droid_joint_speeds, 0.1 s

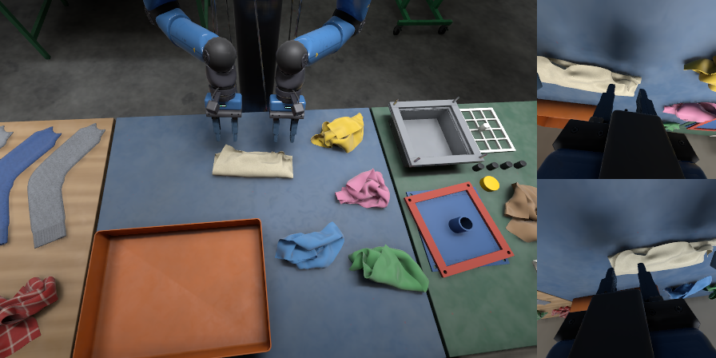R joints -39 -22 130 -15 -88 -145, 340 -82 82, 42 1 -91, -3 100 0, 40. L joints -38 -23 131 -16 -88 -143, 336 90 81, 42 1 -91, -1 100 0, 40. Torso joints 706. Base. Camera 738 10 704, -39 5 -92, 0 100 6

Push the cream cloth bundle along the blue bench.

[0.01, 0.00, 0.00, 0.00, 0.02, 0.09, 0.58, 0.08, 0.00, 0.04, 0.04, -0.03, 0.01, 0.57, 0.000, 0.000, 0.000, 0.00]
